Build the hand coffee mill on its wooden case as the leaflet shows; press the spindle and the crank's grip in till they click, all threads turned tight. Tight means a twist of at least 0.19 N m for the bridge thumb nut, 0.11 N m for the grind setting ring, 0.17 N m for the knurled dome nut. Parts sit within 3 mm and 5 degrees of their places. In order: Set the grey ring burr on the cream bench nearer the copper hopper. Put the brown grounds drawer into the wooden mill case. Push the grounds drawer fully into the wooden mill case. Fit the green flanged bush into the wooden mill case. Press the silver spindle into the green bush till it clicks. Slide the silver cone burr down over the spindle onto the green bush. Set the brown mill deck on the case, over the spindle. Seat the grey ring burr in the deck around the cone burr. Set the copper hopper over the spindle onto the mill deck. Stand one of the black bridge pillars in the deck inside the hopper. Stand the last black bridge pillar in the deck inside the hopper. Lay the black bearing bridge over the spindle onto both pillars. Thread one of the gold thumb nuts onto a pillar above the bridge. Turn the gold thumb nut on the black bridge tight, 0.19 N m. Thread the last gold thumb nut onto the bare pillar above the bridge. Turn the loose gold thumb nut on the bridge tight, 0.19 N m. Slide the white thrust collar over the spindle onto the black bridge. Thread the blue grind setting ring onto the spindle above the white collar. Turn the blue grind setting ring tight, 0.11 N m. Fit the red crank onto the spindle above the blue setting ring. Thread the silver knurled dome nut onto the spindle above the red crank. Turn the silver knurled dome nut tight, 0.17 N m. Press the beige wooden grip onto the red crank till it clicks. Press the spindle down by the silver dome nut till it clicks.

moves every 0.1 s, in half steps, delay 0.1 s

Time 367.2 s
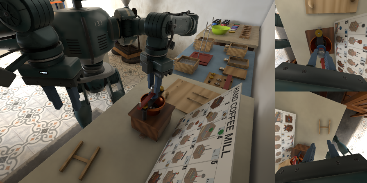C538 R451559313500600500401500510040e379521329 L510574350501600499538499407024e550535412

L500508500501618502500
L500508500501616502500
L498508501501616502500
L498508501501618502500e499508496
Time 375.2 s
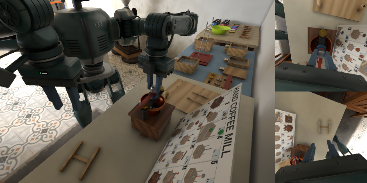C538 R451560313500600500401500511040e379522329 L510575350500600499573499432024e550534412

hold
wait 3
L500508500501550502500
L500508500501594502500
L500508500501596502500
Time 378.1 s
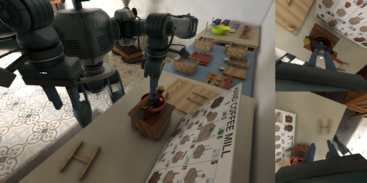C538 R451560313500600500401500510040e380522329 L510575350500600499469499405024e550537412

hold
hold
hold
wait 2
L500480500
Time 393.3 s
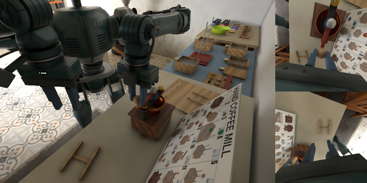C538 R451560313500600500401500511040e379521329 L495572332500600498581499442028e536527396

L504496502
hold
hold
hold
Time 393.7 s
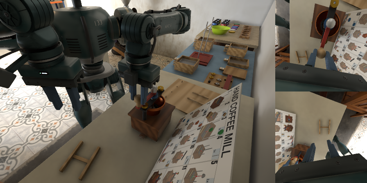C538 R451560313500600500401500511040e379521329 L495572332500600499581500442028e536527396

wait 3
L503500500500498500500
hold
L502500499502496499500
L503500498502494499500
hold
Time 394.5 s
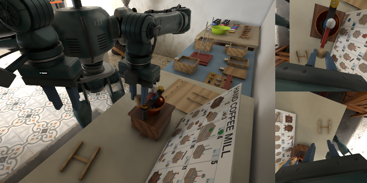C538 R451560313500600500401500510040e379521329 L496572332500600500583500444028e535527396

L504500499500496500500
L504500499500496500500
L503500498500496500500
hold
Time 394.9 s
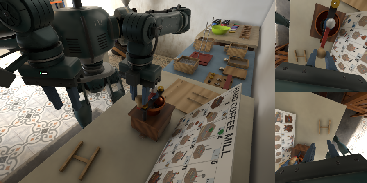C538 R451560313500600500401500510040e379521329 L496572332499600500584500446028e536527396

hold
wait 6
L500500500500500500512
hold
hold
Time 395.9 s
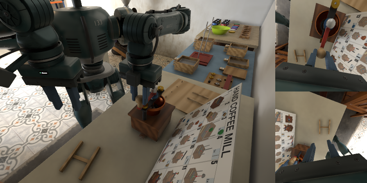C538 R451560313500600500401500511040e379521329 L496572332500600500585500447035e535527396

hold
L500490500
L500468500
L502452503500500500460
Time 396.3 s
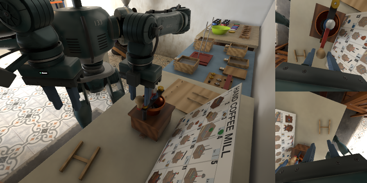C538 R451560313500600500401500511040e379521329 L497570332500600500585500447040e535526396

L506454508
L515466521
L533482545
L546494566e552494561
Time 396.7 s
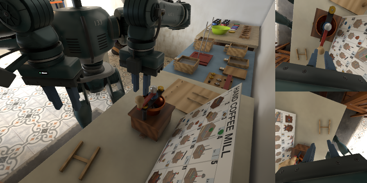C538 R451560313500600500401500511040e379521329 L499562335500600500585500447014e538523400

L552498574
L544504564
L532514544
L517526523
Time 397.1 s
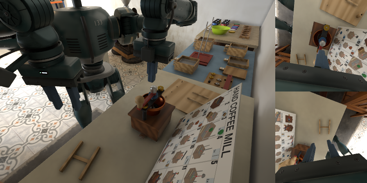C538 R451560313500600500401500510040e379521329 L509563349500600499585500447000e548524412

L506532508
L501530502
L500516500
hold
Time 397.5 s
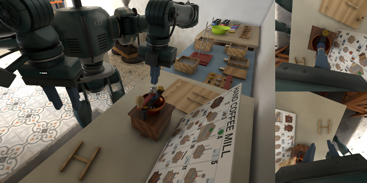C538 R451560313500600500401500511040e379521329 L510568350500600500585500447000e549527413

hold
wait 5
L500502500
L500506500
L500508500
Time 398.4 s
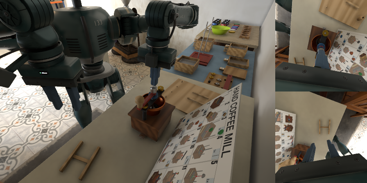C538 R451560313500600500401500511040e379521329 L510568350500600500585500447000e549527413

L500510500
L500510500
L500510500
L500508500
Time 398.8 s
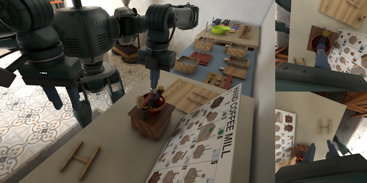C538 R451560313500600500401500510040e379521329 L510570350500600499585500447000e549528413

L500500500
hold
hold
hold
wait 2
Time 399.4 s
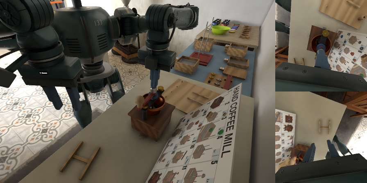C538 R451560313500600500401500511040e379521329 L510570350500600499585500447000e549528413

L500504500
L500508500
L500512500
L500516500
hold
L499514498
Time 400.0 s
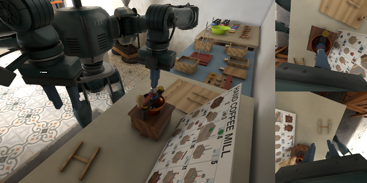C538 R451559313500600500401500510040e379521329 L510570350500600499585499447000e550528413

L499510498
L499504498
L499502498
hold
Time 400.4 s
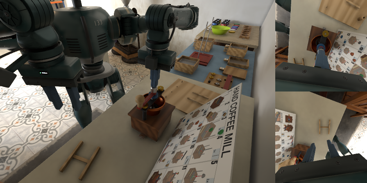C538 R451560313500600500401500511040e379521329 L510570350500600500585500447000e550528413

hold
L499482498
L498460501500500500540
L501440519500500500540
L504436542500500500540
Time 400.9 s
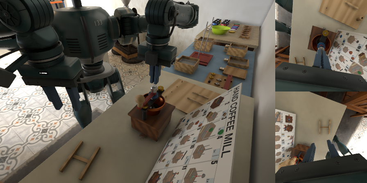C538 R451560313500600500401500511040e379521329 L510563352500600500585500447013e549525414

L507442574500500500537e520474555
L508452598e525466581
L508462616e528476596
L509472620e527494597
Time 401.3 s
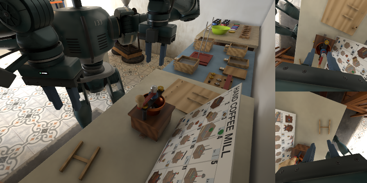C538 R451560313500600500401500510040e379521329 L511553370500600499585499447049e554519429

L507482618e524508594
L507488611
L505494591
L504500566
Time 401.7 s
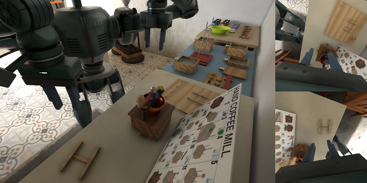C538 R451560313500600500401500511040e379521329 L513550393500600499585499447050e558522447

L503502535
hold
L500502500
hold
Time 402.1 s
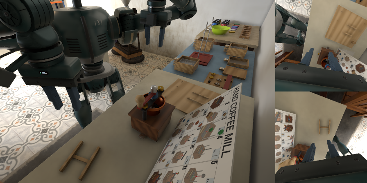C538 R451560313500600500401500511040e379521329 L513550397500600500585500447050e558523450

hold
L500500500
hold
hold
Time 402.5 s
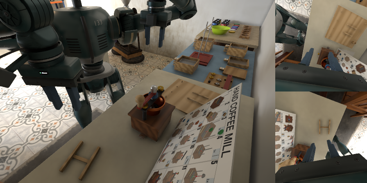C538 R451560313500600500401500511040e379521329 L513550397500600500585500447050e558523450

hold
hold
hold
hold
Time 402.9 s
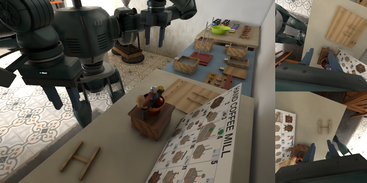C538 R451560313500600500401500511040e379521329 L513550397500600500585500447050e558523450

done
